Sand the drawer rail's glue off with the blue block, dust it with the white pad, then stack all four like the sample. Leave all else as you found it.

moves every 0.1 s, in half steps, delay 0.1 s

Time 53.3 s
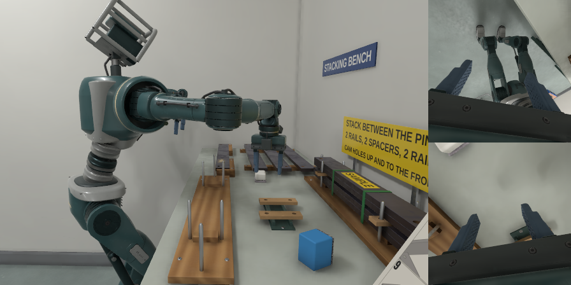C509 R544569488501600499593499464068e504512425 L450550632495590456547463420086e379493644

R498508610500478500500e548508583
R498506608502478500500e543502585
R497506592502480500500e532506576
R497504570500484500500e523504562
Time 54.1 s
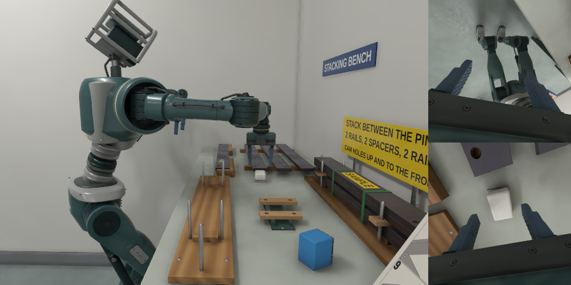C509 R544571522500600499599500487068e518514452 L450550632495589456547463420086e379493644

hold
hold
R502518500
R502536500500500500491
R502546500
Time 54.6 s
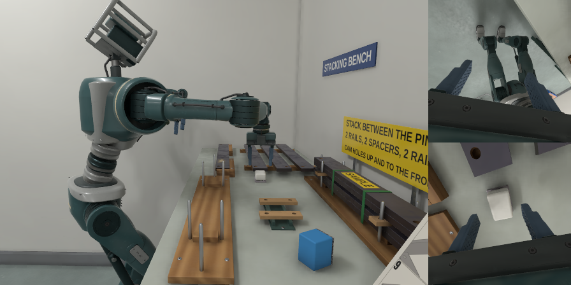C509 R544572522500600500599500487068e518514452 L450550632495589456547463420086e379493644

R500546500
R500538500
R500528500
R500514500
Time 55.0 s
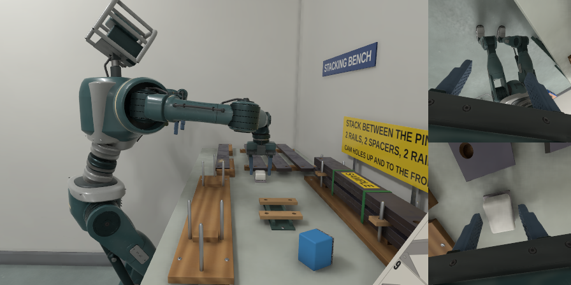C509 R544581522500600499599500487059e518518453 L450550632495589456547463420086e379493644

hold
R500500500
R500500500502500500474
hold
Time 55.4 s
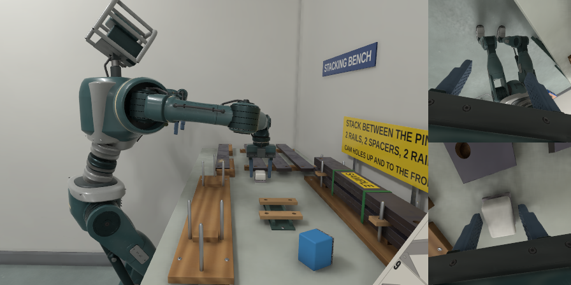C509 R544583522500600500599499487059e518519453 L450550632495589456547463420086e379493644

hold
hold
hold
hold
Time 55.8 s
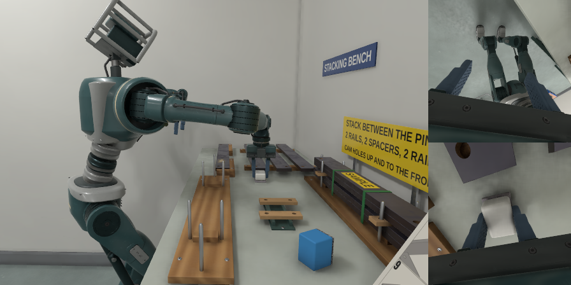C509 R544583522500600500599500487039e518519453 L450550632495589456547463420086e379493644

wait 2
R500472500500500500490
R496444502498502500500
R487432511500514500500
R477442520500526500500
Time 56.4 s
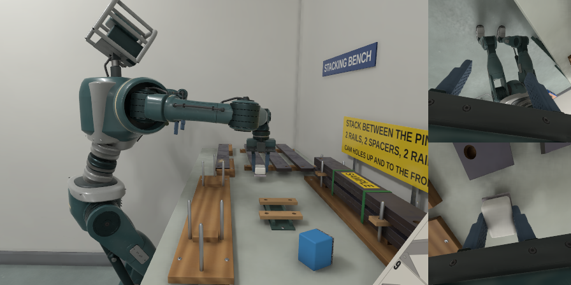C509 R544575522501600500599499485039e518517452 L450550632495589456547463420086e379493644

R470464526500534500500
R466488529498538500500
R466500529498540500500
R468502529500538500500
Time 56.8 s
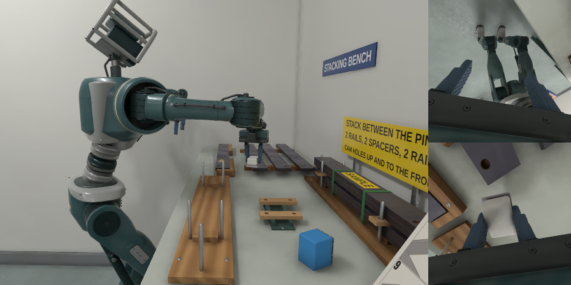C509 R537569528501600500592499460039e519514455 L450550632495589456547463420086e379493644

R466502527500538500500
R466500527500538500500
R466500529500538500500
R466500529500538502500
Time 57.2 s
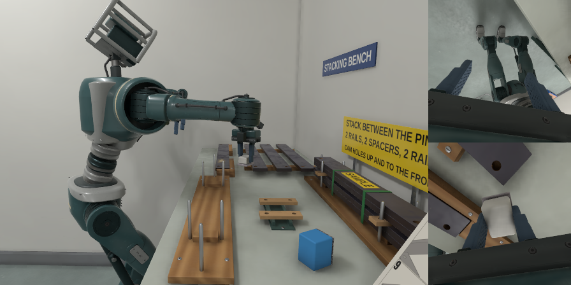C509 R530569534501600500577499436039e520515460 L450550632495589456547463420086e379493644

R466500529500538502500
R466500529500540500500
R466500529500540500500e504494524
R466500529500538500500e502496528 Le502496500
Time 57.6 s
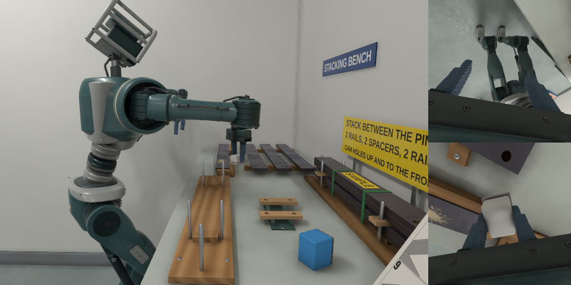C509 R523569540501600500556499417039e521516465 L450550632495590456547463420086e379493644

R468500527500538500500
R468500527500538500500
R466502529500538500500
R466500529500538500500
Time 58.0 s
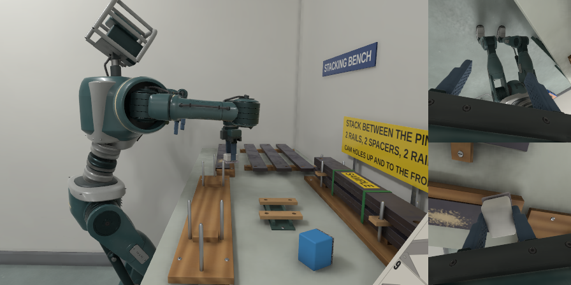C509 R516570546501600500530500405039e521516471 L450550632495589456547463420086e379493644

R466500529500540500500
R468500527500538500500
R474506522500530500500
R481510515500522500500
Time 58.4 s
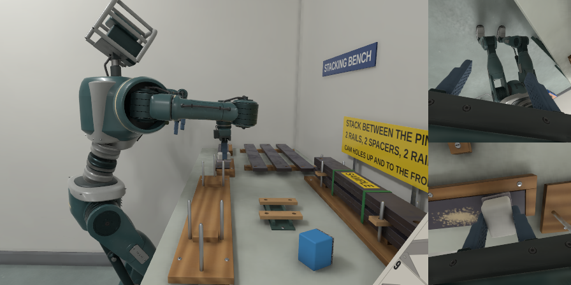C509 R509570553501600500503500400039e521517478 L450550632495589456547463420086e379493644

R489508509500512500500
hold
hold
hold
R502510500
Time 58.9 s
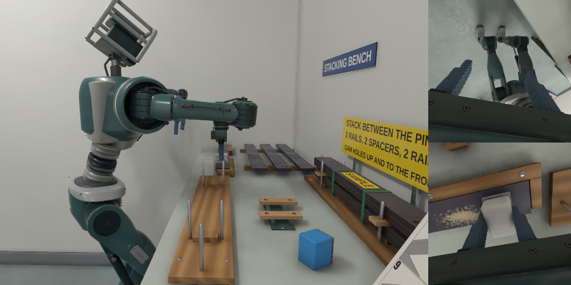C509 R507571554501600500495500400039e521518481 L450550632495589456547463420086e379493644

R504520500500502498500
R502522500
R500516506
R502508526
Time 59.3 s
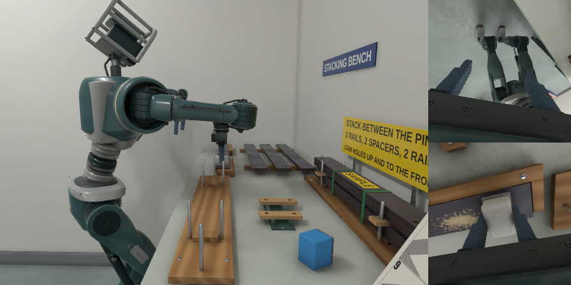C509 R507574554502600500494500400039e521519481 L450550632495589456547463420086e379493644

R504508546
R503508562
R503508568
R503508570
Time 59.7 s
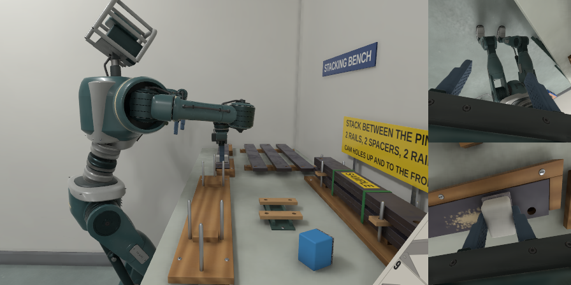C509 R508574563502600500494500400039e520519489 L450550632495590456547463420086e379493644

R504508572
R504508572
R503508570
R503508564
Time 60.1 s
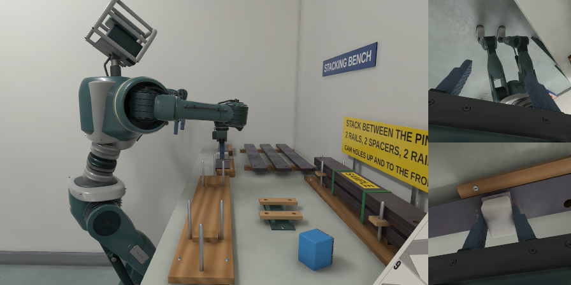C509 R509574577501600500494500400039e515519503 L450550632495590456547463420086e379493644

R502508554
R499508514
R498508470
R500508442
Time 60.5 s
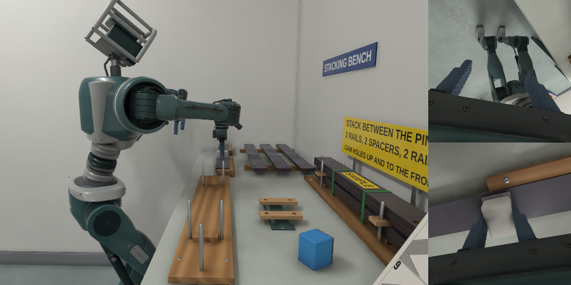C509 R509574587501600500494500400039e511519512 L450550632495590456547463420086e379493644

R499508434
R497508432
R497508432
R497508430
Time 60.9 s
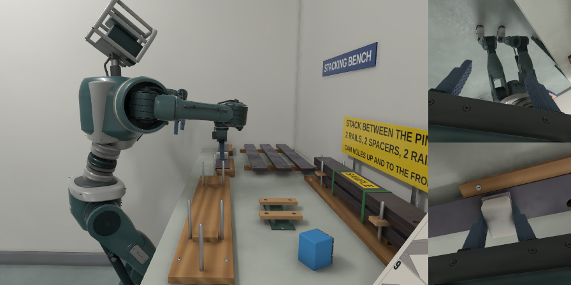C509 R508574575502600500494501400039e516519501 L450550632495589456547463420086e379493644

R497508430
R497508432
R497504432
R497492438e509488439
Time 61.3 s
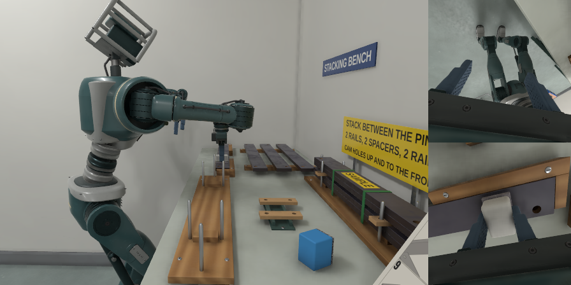C509 R508574561502600500494501400039e520520487 L450550632495589456547463420086e379493644

R498476446
R498462454
R499462464
R498476478
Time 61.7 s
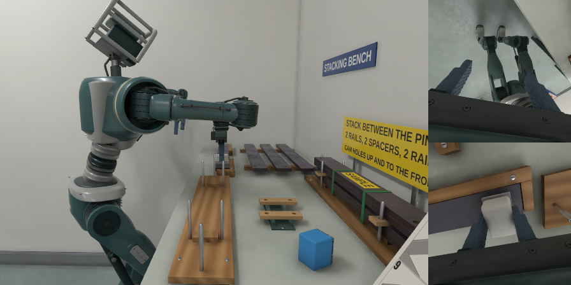C509 R507570549502600500494500400039e521517476 L450550632495589456547463420086e379493644

R499492492
hold
hold
R510500495500490500500
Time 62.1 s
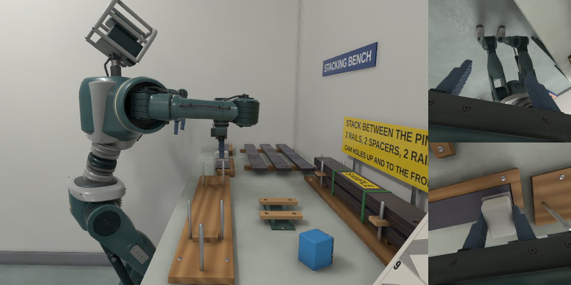C509 R507567547502600500494500400039e522515474 L450550632495589456547463420086e379493644

R517500489500478500500
R527500484500470500500
R531500482500466500500
R535500479502462500500
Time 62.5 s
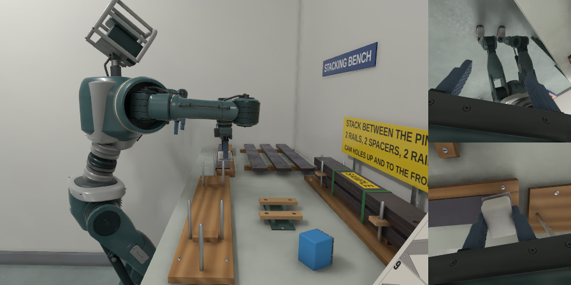C509 R511567544502600500511500401039e521515471 L450550632495589456547463420086e379493644

R534500477502460500500
R534500477500462500500
R533500479500462500500
R533500479500462500500
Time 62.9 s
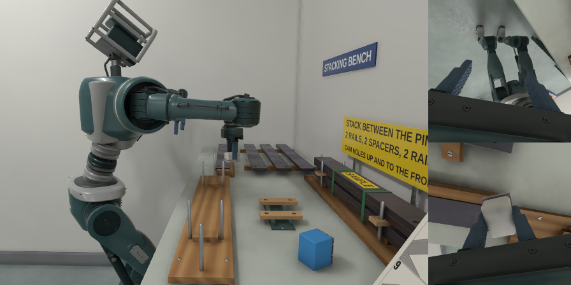C509 R519567539501600501539500408039e521515465 L450550632495589456547463420086e379493644

R532500477500462500500
R534500477500460500500
R535500479500460500500
R535500479500460500500
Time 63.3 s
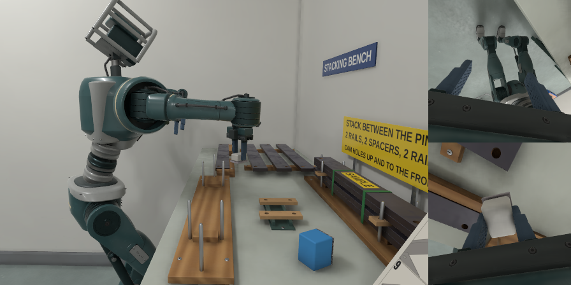C509 R526567534501600501564500423039e520515460 L450550632495589456547463420086e379493644

R534500477500462498500
R532500477500462498500
R533500479500460500500
R535500479500460500500
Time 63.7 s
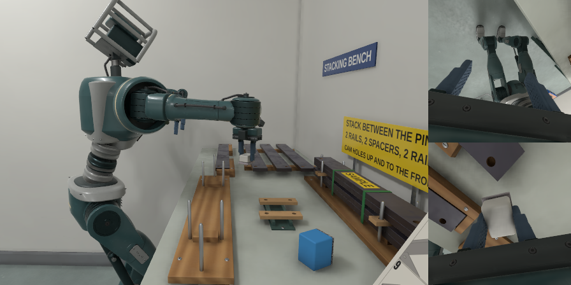C509 R533567530501600501583500444039e519515456 L450550632495589456547463420086e379493644

R535500479500462500500e497492486
R533498479500462500500
R533502479500462500500
R531524482500464500500
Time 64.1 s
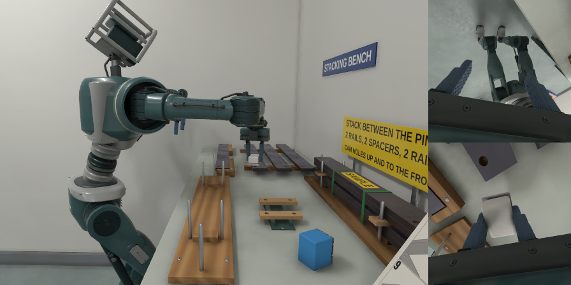C509 R540567525500600501595500470039e519513453 L450550632495589456547463420086e379493644

R525548484502470500500
R513560489500484500500
R504560496
R500550500
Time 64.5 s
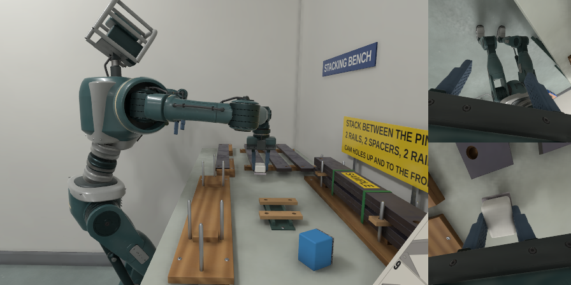C509 R544577522500600500599500486039e518516452 L450550632495590456547463420086e379493644

R500534502502500498500
R500516502
R498504500
hold
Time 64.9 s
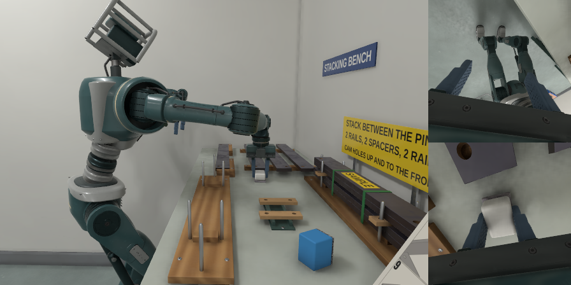C509 R544583522501600501599499487039e518519452 L450550632495589456547463420086e379493644

hold
R500500500500500502511
hold
hold
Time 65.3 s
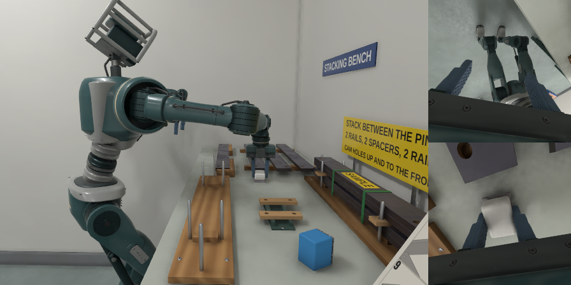C509 R544583522500600501599500487043e518519452 L450550632495589456547463420086e379493644

hold
R500496500500500500518
R500476500 L494500504502492502500
R500450496500502500497 L489502511506482504500e480514504
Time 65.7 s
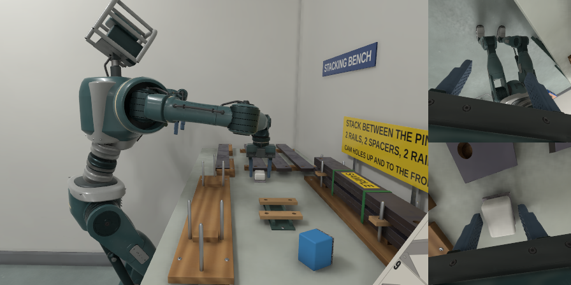C509 R544582522500600501599500487063e518519452 L450550632495590456548463420086e379493644

R497426486500510498500 L481502515508474505500e468514502
R494416474500518498500 L477504518511470507500
R491432461498526500500 L475504518511466507500
R488454453498534502500 L475504518511466507500
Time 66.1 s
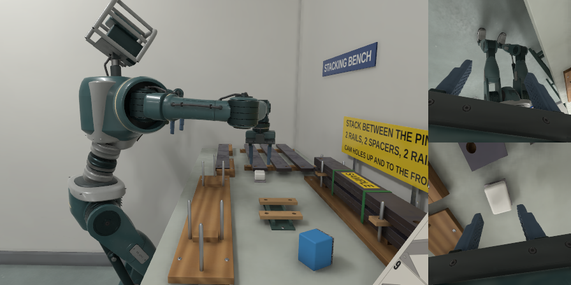C509 R543567518501600501597499477056e517514449 L446550635499592461564471429086e373495644

R486466449500536502500 L475504520513466507500
R488466447500536500500 L475502520513466507500
R488468449498536500500 L475502520511466507500
R486468449498536502500 L475504520511466507500
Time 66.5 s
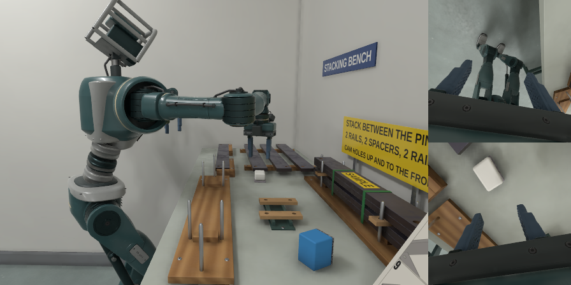C509 R540559507501600501588499453056e513511439 L441551639504595470582480446086e365496643

R486468449500536500500 L473504520513466507500
R486468449500536500500 L473504520513468507500
R486468449498536502500 L473502520513468507500
R488468451498536502500 L475504520511466507500
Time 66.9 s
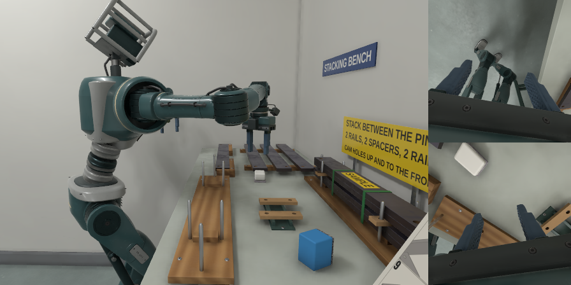C509 R537552496501600501572500431056e508510430 L435552644505598479594488467086e359498642

R488468451500536500500 L475504520511466507500e473502492
R488468449500536500500 L473502520513466507500
R486468449498536500500 L473502520513466507500
R486470451498534500500 L473504520511466507500
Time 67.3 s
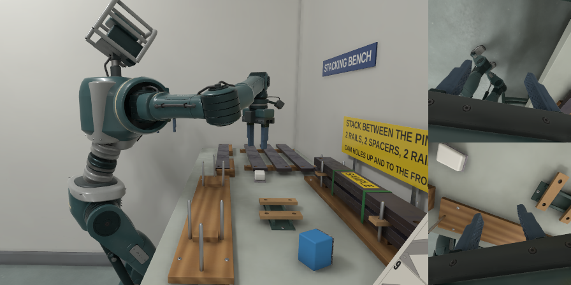C509 R534545485501600501551500414056e501509422 L430552648505599489599494491086e354499641

R489474459500528500500 L471504520511466507500
R491480467500522500500 L473502520511468507500
R497490482498512502500 L477500518510472505500
R500496494 L483502513508478503500
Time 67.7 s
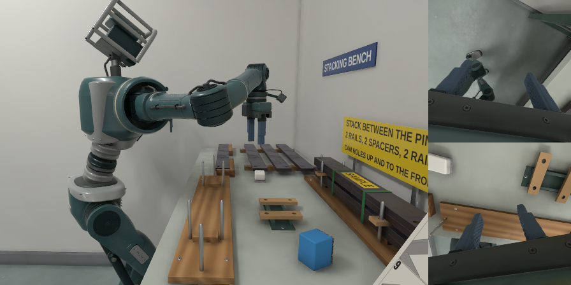C509 R532540477501600500533500406056e496508416 L424553653501600498599499515086e350501640

R500500502500500500500 L490502507504488502500
R500500500
hold
hold
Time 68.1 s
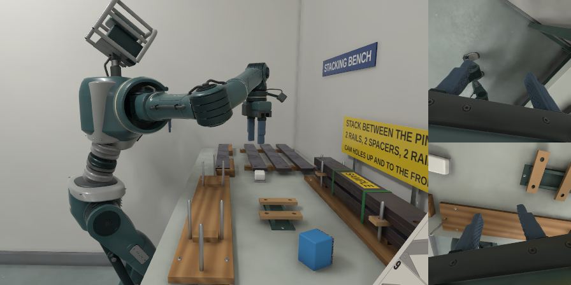C509 R532540477501600500533500405056e495508416 L422553654501600500597499523086e348503639

B500500499
B500498494
B500496484
B500493472
B500490460
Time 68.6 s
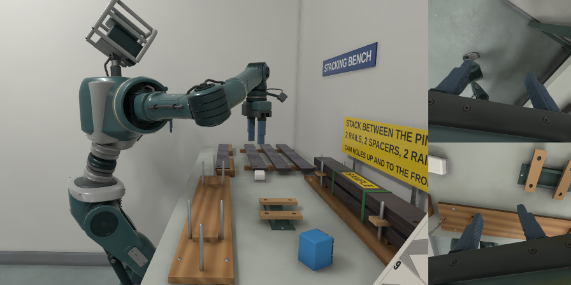C509 R531540474501600500531499405056e494508413 L425553653501600500598499521086e351502640

B500488450
B500486441
B500484434
B500482428
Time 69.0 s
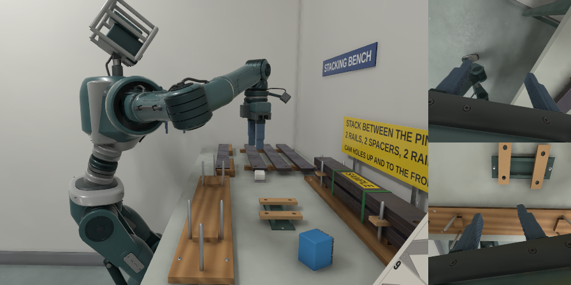C509 R527540452501600500517500401056e481508397 L447553644501600500600499507086e372502641

B500481424
B500481421
B500481420
B500481421
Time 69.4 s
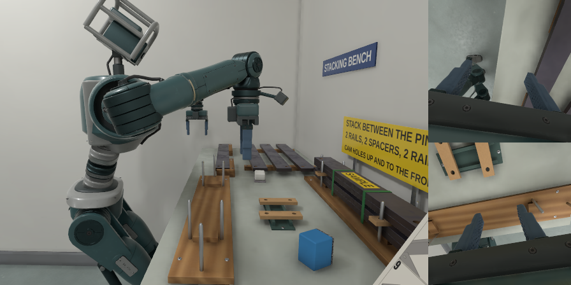C509 R514540418501600500495500400056e458508376 L479553624500600500599500485086e405502638

B500482426
B499483430
L500500502500500500500 B499484437
B500486443
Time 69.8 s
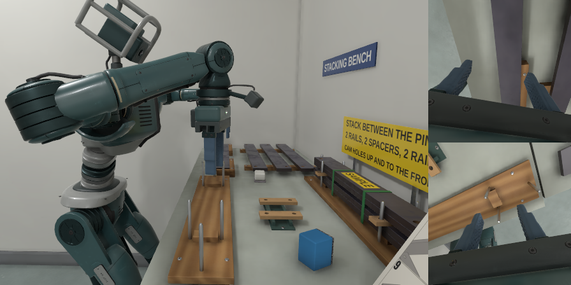C509 R494540389501600500472500404056e429508360 L506553597500600500593500463086e437502627

B501489453
L500500500 B500491463
B500494474
B500497486
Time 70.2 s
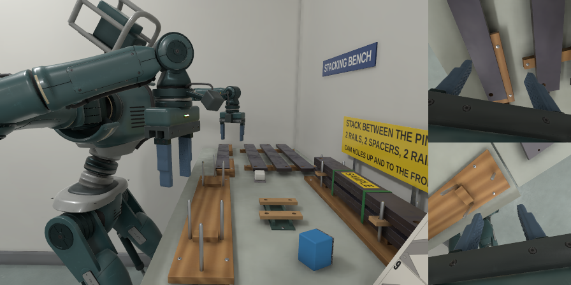C509 R478540372501600500459500409056e409508353 L520553576500600500586500450086e456502616

hold
hold
hold
hold
